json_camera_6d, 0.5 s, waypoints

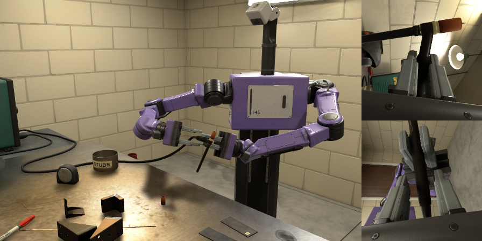R 62 64 1204, 95 18 -25, -19 98 -3, 36. L 82 67 1149, -82 -24 -51, 26 -97 4, 17. Camera 479, -1 -98 -22
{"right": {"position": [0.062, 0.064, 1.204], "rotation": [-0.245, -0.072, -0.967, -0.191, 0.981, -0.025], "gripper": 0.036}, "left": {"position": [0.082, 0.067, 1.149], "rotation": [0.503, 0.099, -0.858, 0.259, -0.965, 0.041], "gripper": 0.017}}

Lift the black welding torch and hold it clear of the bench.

{"right": {"position": [0.005, 0.037, 1.202], "rotation": [-0.332, 0.281, -0.900, -0.213, 0.907, 0.362], "gripper": 0.036}, "left": {"position": [0.082, 0.066, 1.149], "rotation": [0.503, 0.098, -0.859, 0.258, -0.965, 0.041], "gripper": 0.000}}
